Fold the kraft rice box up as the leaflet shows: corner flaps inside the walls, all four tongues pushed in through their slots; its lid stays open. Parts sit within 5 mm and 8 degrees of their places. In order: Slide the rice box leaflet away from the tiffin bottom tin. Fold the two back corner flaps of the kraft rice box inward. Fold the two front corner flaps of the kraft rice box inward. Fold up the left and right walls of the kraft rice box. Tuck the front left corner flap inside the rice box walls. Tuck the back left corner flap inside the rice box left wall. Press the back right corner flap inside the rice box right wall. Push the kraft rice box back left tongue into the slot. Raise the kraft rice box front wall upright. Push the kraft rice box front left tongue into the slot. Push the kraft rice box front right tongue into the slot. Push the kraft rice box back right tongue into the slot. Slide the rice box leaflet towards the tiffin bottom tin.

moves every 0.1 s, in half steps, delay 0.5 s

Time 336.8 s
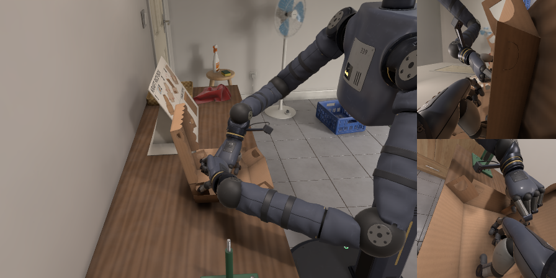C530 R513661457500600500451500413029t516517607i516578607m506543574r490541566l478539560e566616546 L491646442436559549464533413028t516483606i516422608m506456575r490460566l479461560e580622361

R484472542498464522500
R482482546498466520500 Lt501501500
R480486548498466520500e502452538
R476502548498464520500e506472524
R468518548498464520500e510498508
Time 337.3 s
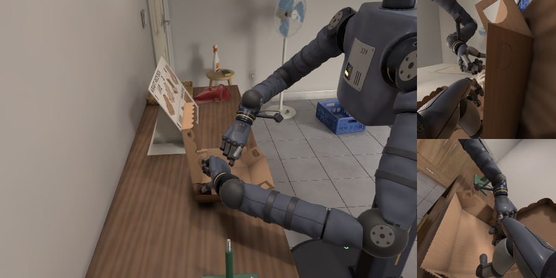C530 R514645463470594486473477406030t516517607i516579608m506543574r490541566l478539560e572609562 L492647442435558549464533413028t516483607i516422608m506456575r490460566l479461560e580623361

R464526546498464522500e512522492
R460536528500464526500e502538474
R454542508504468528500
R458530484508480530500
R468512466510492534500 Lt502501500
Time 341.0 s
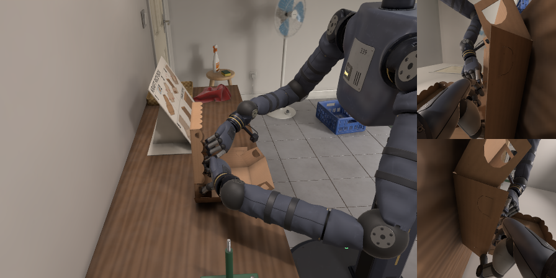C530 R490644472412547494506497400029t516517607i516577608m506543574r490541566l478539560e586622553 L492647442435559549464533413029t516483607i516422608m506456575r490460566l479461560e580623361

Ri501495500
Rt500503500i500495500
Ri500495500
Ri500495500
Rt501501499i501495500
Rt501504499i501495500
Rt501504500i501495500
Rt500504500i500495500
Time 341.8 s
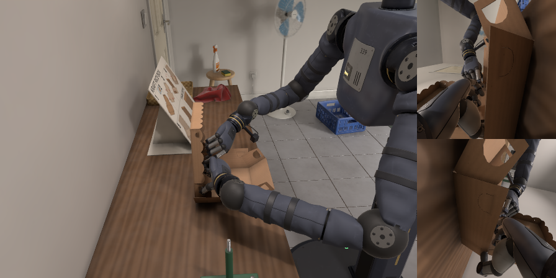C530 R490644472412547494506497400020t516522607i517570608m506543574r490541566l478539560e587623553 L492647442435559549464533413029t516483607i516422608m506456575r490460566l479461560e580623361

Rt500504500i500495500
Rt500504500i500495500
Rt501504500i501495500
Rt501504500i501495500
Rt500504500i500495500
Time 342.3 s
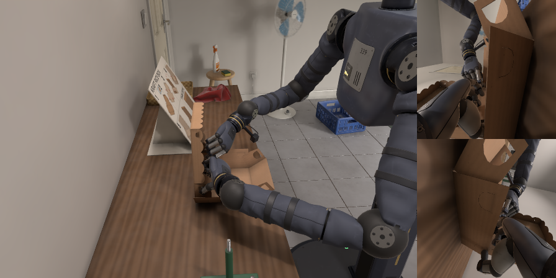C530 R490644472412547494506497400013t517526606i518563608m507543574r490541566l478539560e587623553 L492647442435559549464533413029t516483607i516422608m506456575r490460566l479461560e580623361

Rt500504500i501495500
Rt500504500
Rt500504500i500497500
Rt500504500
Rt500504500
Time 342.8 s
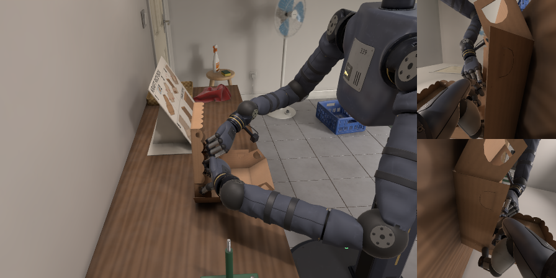C530 R490644472412547494506497400003t518532607i519555608m507543574r490541566l478539560e587623553 L492647442435559549464533413029t516483607i516422608m506456575r490460566l479461560e580623361

Rt501507496i502492495m500500499r500500499l500500499
Rt501508495i502491494m500500498r500500498
Rt500502498i500497498m500500499r500500499
Rt500498501i500502501m500500501r500500501l500500501
Rt500497501i500503501
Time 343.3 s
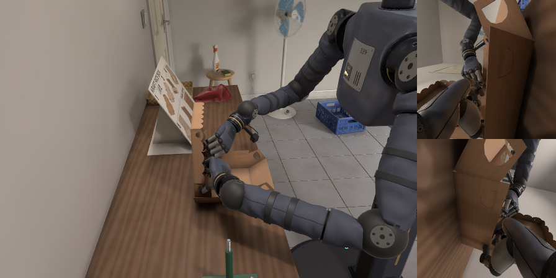C530 R490644472412547494506497400000t517537607i519551608m507543574r490541566l478539560e587623553 L492647442435559549464533413029t516483607i516422608m506456575r490460566l479461560e580623361

Rt500496501i499505501
Rt500495501i499505500
Rt500493499i499510499
Rt500495499i499508499l501500500
hold
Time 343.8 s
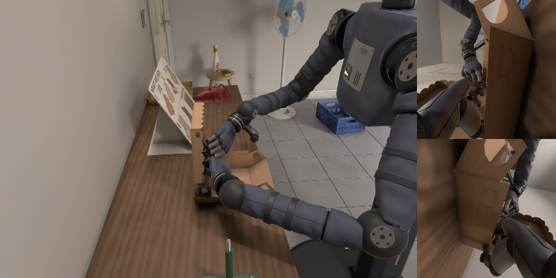C530 R490644472412547494506497400000t518536607i519552609m507543573r490540566l478539559e587623553 L492647442435559549464533413029t516483607i516422608m506456575r490460566l479461560e580623361

Ri500501500 Lt500501500
hold
hold
hold
L498500500
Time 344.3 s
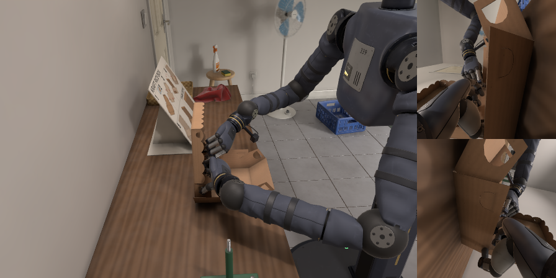C530 R490644472412547494506497400009t517529607i518562608m507543574r490540566l478539560e587623553 L492647442435559549464533413029t516483607i516422608m506456575r490460566l479461560e580623361

Lt501500500
L498500500
hold
hold
Rt500504500i500496500
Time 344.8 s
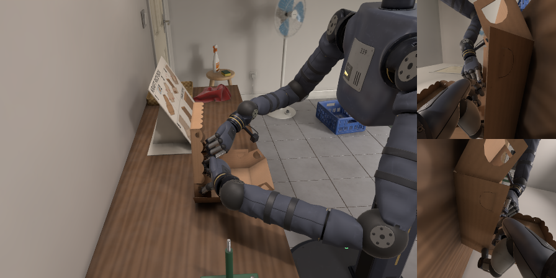C530 R490644472412547494506497400010t518528607i518562608m507543574r490540566l479539560e587623553 L492647442435559549464533413029t516484607i516422608m506456575r490460566l479461560e580623361

Rt500505500i500495500
Rt500505500i500495500 L498500500
Rt500504500i501495500
Ri501495500
Rt500503500i501495500 L500500500
Rt500503500i500496500
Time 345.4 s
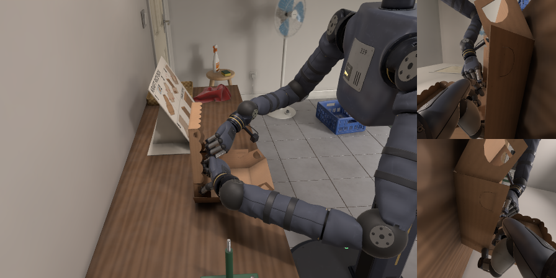C530 R490644472412547494506497400007t518530607i518561608m507543574r490540566l479539560e587623553 L491647442435559549464533413029t516484607i516422608m506456575r490460566l479461560e580623361

Rt500503500 Lt501500499
Rt500504499
Rt501503497i501496497
Rt502511493i503488492m500500498r500500497l500500498
Rt503518487i505482485m500500497
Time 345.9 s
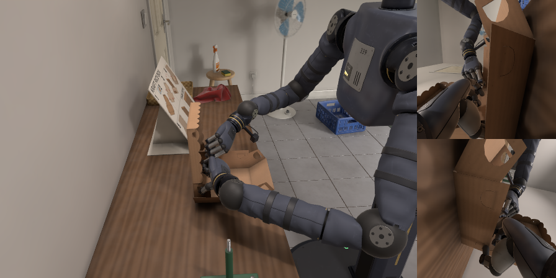C530 R490644472412547494506497400000t517535607i519553608m507543574r490540566l479539560e587623553 L491647442435559549464533413029t516484607i516422608m506456575r490460566l479461560e580623361

Rt503520486i505481484m500500497r500500497l501500497
Rt503521486i505480484m500500497r500500497l501501497
Rm500500497
Rm500500497r500500497l501500498
Rt503521485i505480483m500500497r500500497l500500498 Lt500501500
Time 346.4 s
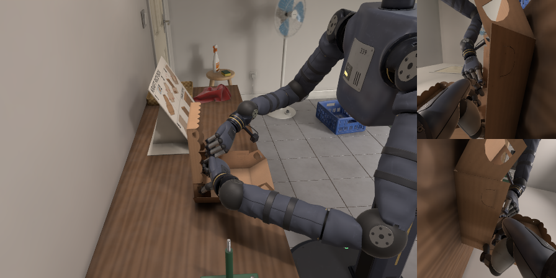C530 R490644472412547494506497400000t518538606i519551607m507543573r490540565l479539559e587623553 L491647442435559549464533413028t516483606i516422608m506456575r490460566l479461560e580623361

Lt500502500
Rm500500497r500501497l500500498
hold
Rm500500497r500501498l500501498
L500500500
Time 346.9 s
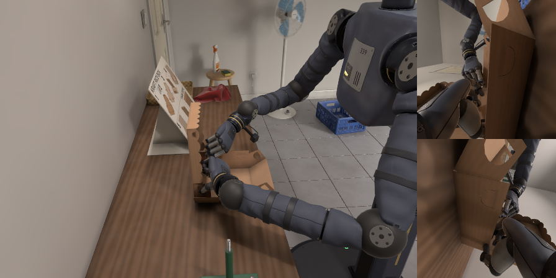C530 R490644472412547494506497400000t518538606i519550608m507543568r490540561l479540555e587623553 L491647442435559549464533413028t516483606i516422608m506456575r490460566l479461560e580623361

Rm500501499r500501499
L500500502
Rm500502499r500501499l500501499
hold
Lt501500500
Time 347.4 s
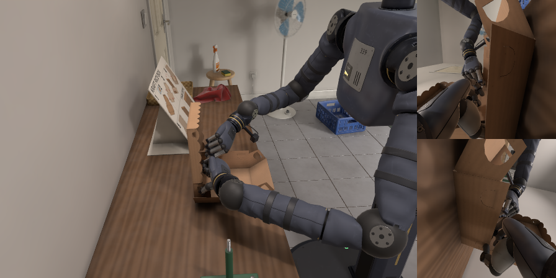C530 R490644472412547494506497400000t518538606i519550608m507543564r490541557l478541552e587623553 L491647442435559549464533413029t516484607i516422608m506456575r490460566l479461560e580623361

L502500496488506500500
R500502500 L504502492462518500500
L502506482448522500500
L498508472452518500500t499500500
L498508470458518502500
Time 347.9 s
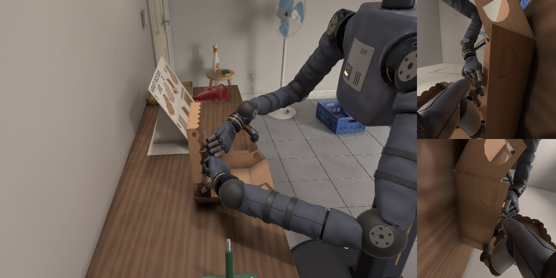C530 R490644472412547494506497400000t518538606i519550608m507545562r490542556l478542551e587623553 L491647442435559549464533413029t516484607i516422608m506456575r490460566l479461560e580623361

L500506470460518504500
L506494468468522498500
L516474462480532486500
L524470452494536472500
L524482440506532460500
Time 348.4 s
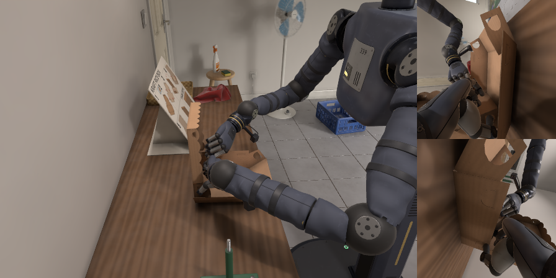C530 R490644472412547494506497400000t518538606i519550608m507545562r490542556l478542551e587623553 L492649437441573534450500413029t516484607i516422608m506456575r490460566l479461560e570614356

L516502448514524458500
L508522474520516462500
L502528508516508478500
L498520534506500500500
L494512542498492520500
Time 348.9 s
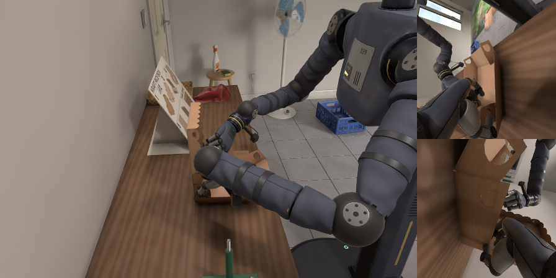C530 R490644472412547494506497400000t518538606i519550608m507545562r490542556l478542551e587623553 L497646426460585533428493431029t516484607i516422608m506456575r490460566l479461560e561605353

L490504538494486534500
L486498532496480536500
L484496532502474530500e528510482
L484494528512472518500
L486492522526476508500
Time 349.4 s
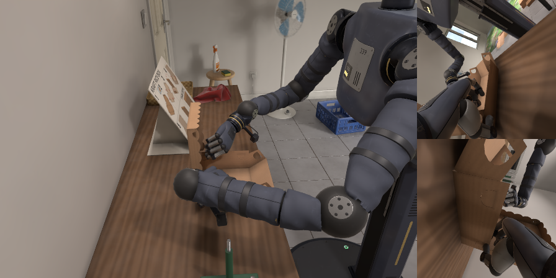C530 R490644472412547494506497400000t518538606i519550608m507545562r490542556l478542551e587623553 L498651427475586545422510438029t516484607i516422608m506456575r490460566l479461560e558606358

L490494512526482502500
hold
L500500502504498502500
hold
hold
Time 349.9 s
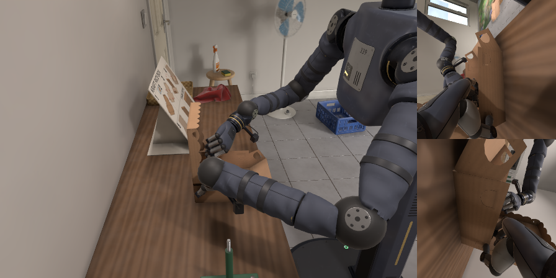C530 R490644472412547494506497400000t518538606i519550608m507545562r490542556l478542551e587623553 L493649435448575541438500422029t516484607i516422608m506456575r490460566l479461560e566611355

hold
L500500502
L500500506
L500500508
L500500508
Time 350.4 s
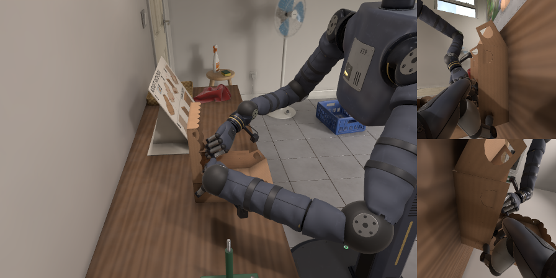C530 R490644472412547494506497400000t518538606i519550608m507545562r490542556l478542551e587623553 L493649435446572544441504419029t516484607i516422608m506456575r490460566l479461560e568612355

L500500506t500499500
L500500506
L500500506
hold
hold
R500502498500502500500t501511494i502489492 L500500498t498498499
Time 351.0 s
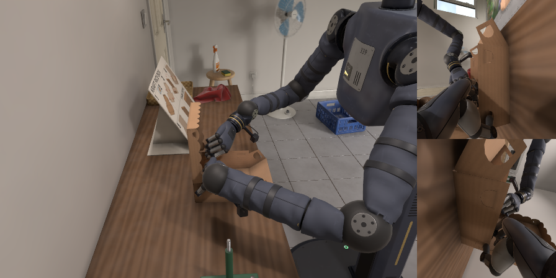C530 R490644472412547494506497400000t518538606i519550608m507545562r490542556l478542551e587623553 L493649436446572544441504419030t516484607i516422608m506456575r490460566l479461560e568612356

Rt500501500i500499500 L502496492
R500502500502502500500t500498500i500501501 L506488490500500498500
Rt500497500i499503501 L510482492500500496500
R502500500500502500500t500496500i499504500 L506488496t500501500
R504496502498502500500t500492499i498511499m500499503r500499502l500499501
R510488504496500494500t499489499i498516499m500498506r500497503l501497503
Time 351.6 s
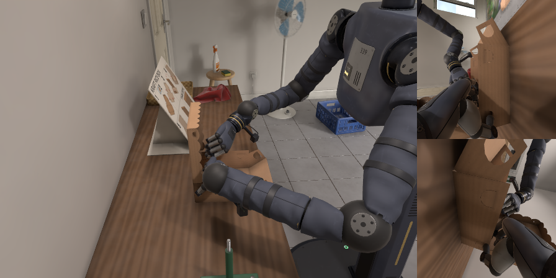C530 R490644472412547494505497400000t518538606i520550608m507545562r490542556l478542551e587623553 L492649436446572544441504419029t516483607i516422608m506456575r490460566l479461560e568612355

R516480508496498486500t499490500m500498507r500498506l501498505 Lt501501500
R524474508494498480500t499493501m499499507
R534472506490500472500m499500506r500500503l500500502 L502496500500500498500
R544474500484506464500t500499500r500500502l500501503 L514482494506494490500
R550478494478514462500t500503500r500500502 L524468488512486482500
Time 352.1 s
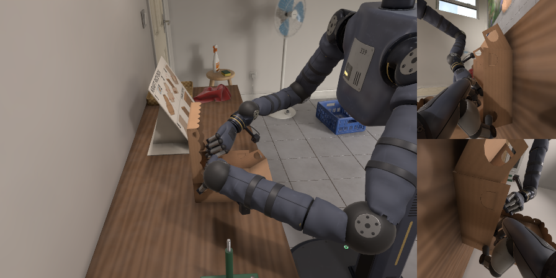C530 R491644472412548496504497400006t518531606i518558608m507545564r490542557l478541551e588623553 L494646435447573544441505419028t515483607i516422608m506456575r490460566l479461560e568611354

R546484488476520464500m500500501l500500503 L526468494508480478500
R540488488478524468500r500500502 L522472504502476478500
R534492488478526472500r500500502 L520478510498476478500
R534492490478528472500e540534454 L518482512496476476500
R536492488480530472500 L514490520494474476500
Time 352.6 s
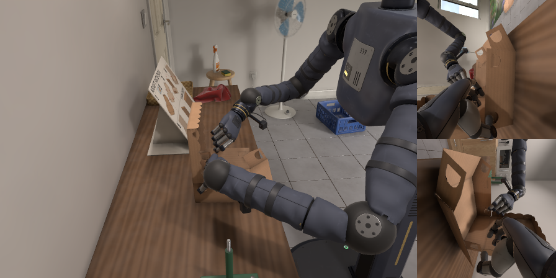C530 R501638473427568491499486401019t517522607i517569608m506543573r490540563l478540557e589621556 L496643434449574544444511418029t516484607i516422608m506456575r490460566l479461560e571611351

R538494486482534474500 L512500528494474474500
R538496488482538474500 L508504534494474474500
R538496490482538474500 L508506534492474474500
R538498488486538478500 L506510532492478476500
R538500488490538482500e549514434 L504514530490480478500
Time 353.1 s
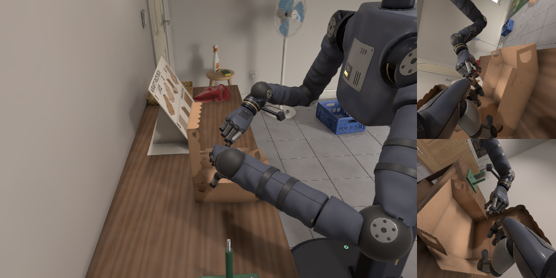C530 R512635470448584489469469410016t517525607i517569608m506543574r490540565l478539559e599630545 L502637436458584533468520407029t516484607i516422608m506457575r490460566l479461560e571609348

R538500488490538482500e538506456 L502516528490480478500
R536502490490540484500e530502470 L500516528490482480500
R538514490492544488500e540500472 L500524520490486482500
R542524486494546492500e552498470 L500528508492490486500
R544528484494548494500e554494470 L500528502492492488500
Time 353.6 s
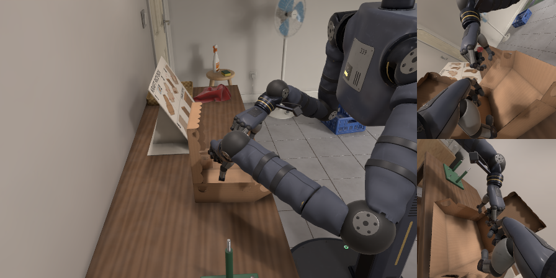C530 R524635466465593490433467434016t517525607i517569608m506543574r490540566l478539559e614636527 L505640444474595518495517402029t516484607i516422608m506456575r490460566l479461560e565610355

R544532486494550494500e548492470 L498532502492492488500
R548548486496556494500e540492474 L496556502490492488500
R548562486498556494500e528494478 L498576504488492490500
R526548490500536498500e510496488 L500552502
R502530496e496500500 L500516500
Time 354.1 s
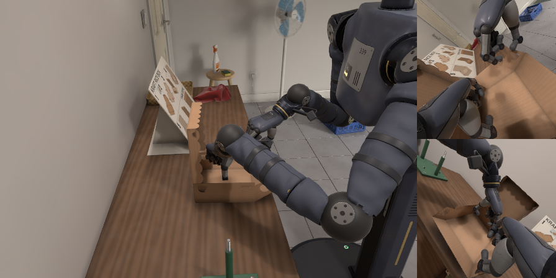C530 R535639463473596494409472470016t517525607i517569608m506543574r490540566l478539559e626636519 L505646448489599506511508401029t516484607i516422608m506456575r490460566l479461560e561612362

R480518500e470508510 L500500500500500500500
R466512502e450512514 L500500500
R474506502e462508510
hold
hold
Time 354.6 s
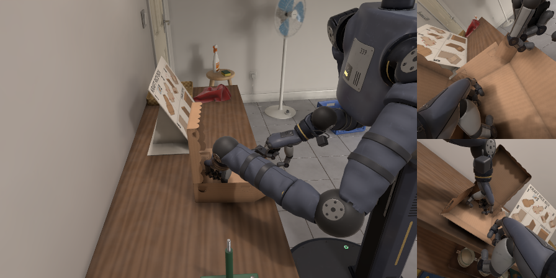C530 R545651460476597502404476511016t517525607i517569608m506543574r490540566l478539559e633634514 L505659449497600498518499402029t516484607i516422608m506456575r490460566l479461560e561614367

hold
R500498500
hold
hold
hold
